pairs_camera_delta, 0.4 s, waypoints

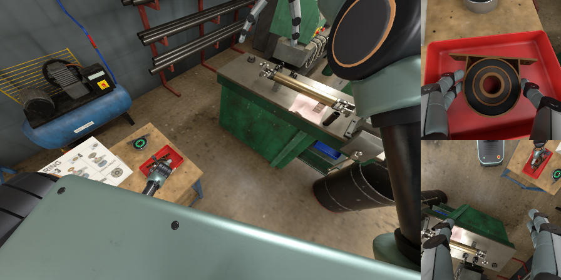R 168 -299 410, 0 54 84, -97 -20 13, 126, tips 0 -75 146, 12 74 147, -12 74 147. L -310 160 882, -35 6 93, 79 -51 33, 96, tips 0 59 146, 12 -54 147, -12 -54 147. Base. Camera 857, 0 -54 -84

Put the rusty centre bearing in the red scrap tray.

R: position x=+0 y=+0 z=+0 | L: position x=+0 y=-2 z=-5 rotation rx=-0.1 ry=+0.1 rz=-0.1 grip=+29 thumb thumb_x=+0 thumb_y=+13 thumb_z=+0 index index_x=+0 index_y=-17 index_z=+0 middle middle_x=+0 middle_y=-17 middle_z=+0 | base forward=+0 left=+0 turn_left=+0.0
